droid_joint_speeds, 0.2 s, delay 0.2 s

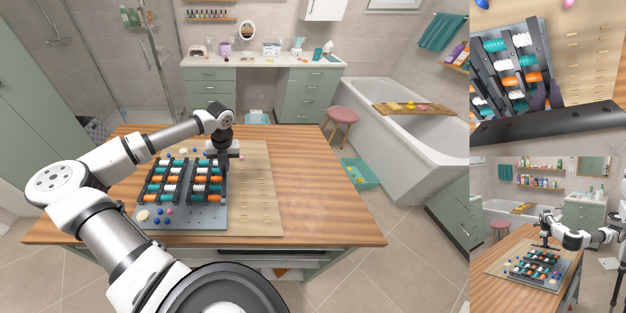R joints -53 96 86 114 82 91 124, 684 -41 105, 0 -1 -100, -12 -99 1, 11. Torso joints 643. Base. Camera 250 -13 588, 71 -11 -70, -16 -99 0

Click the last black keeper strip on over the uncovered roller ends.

[0.00, -0.02, 0.04, 0.00, 0.03, -0.02, 0.00, 1.00, 0.000, 0.000, 0.000, 0.00]
